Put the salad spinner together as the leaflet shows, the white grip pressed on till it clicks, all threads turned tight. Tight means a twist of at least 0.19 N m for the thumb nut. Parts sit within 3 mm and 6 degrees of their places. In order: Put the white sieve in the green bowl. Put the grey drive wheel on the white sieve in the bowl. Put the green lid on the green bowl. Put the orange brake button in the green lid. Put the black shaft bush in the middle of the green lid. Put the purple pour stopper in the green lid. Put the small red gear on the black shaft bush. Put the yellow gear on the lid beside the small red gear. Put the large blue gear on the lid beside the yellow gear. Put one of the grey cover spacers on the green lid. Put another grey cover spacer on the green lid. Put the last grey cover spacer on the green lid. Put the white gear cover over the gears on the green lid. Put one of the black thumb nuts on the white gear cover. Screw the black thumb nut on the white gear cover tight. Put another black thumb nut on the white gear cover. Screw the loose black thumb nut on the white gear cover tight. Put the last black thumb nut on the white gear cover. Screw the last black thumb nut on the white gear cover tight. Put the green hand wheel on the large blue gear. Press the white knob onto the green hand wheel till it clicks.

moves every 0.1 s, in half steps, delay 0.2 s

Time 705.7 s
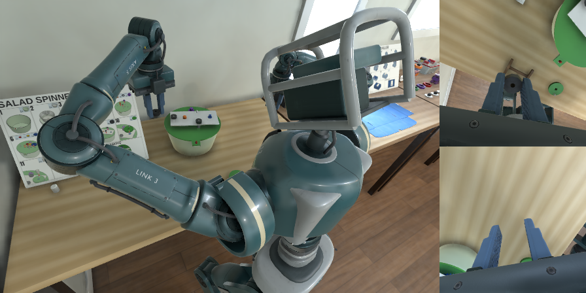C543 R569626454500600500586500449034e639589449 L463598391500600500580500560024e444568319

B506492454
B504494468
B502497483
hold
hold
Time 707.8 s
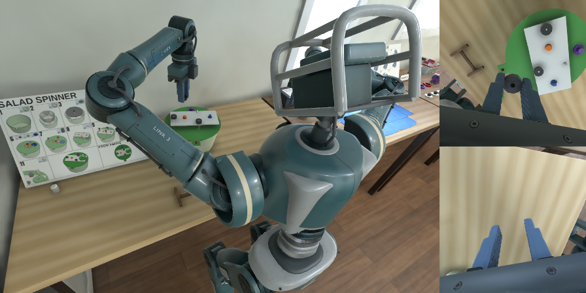C543 R591626456500600500576500435034e662589437 L478603419500600500534500594024e448565352

L505516519500428502500e515486511
L505516521502428501500e517484510
L505516519502430500500e515486511
L505516519500428500500
L505516519500428500500
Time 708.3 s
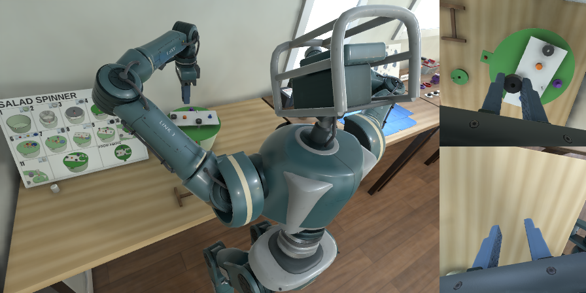C543 R591626456500600500576500435034e662589437 L479607424500600500470500595024e451562355

L507516519500428502500
L507516519502428501500
L505516519502428500500e517488512
L505516519500428500500e520486514
L505516521500428502500e520488516
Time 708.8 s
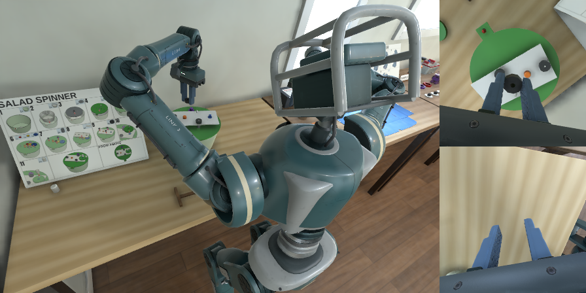C543 R591626456500600500576500435034e662589437 L481612430500600500414500552024e455560359

L505516519500428502500e520490516
L505516519502428500500e520490516
L505516519502428500500e516494517
L505518519500428500500e507506521
L505518519500428500500e507508521
